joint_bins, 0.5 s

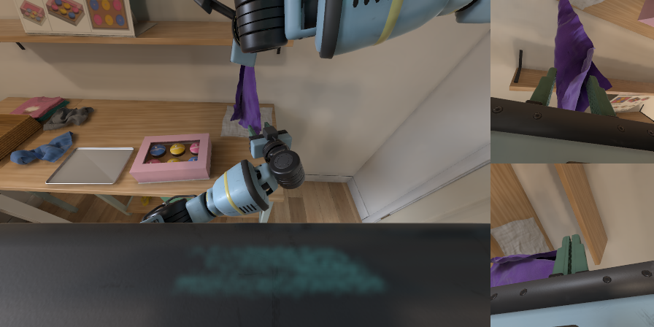R joints 132 15 -110 100 48 -62 -159, 576 14 447, 92 18 -34, 37 -20 91, 2. L joints 48 -8 -64 93 135 96 -114, 509 -44 224, 95 26 -19, -27 96 0, 46. Torso joints 516. Base. Head 0 52. Camera 89 0 573, 62 0 -79, 0 -100 0

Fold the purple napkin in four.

128 128 128 128 128 128 128 11 128 128 128 128 128 128 128 51 128 128 128 128 128 128
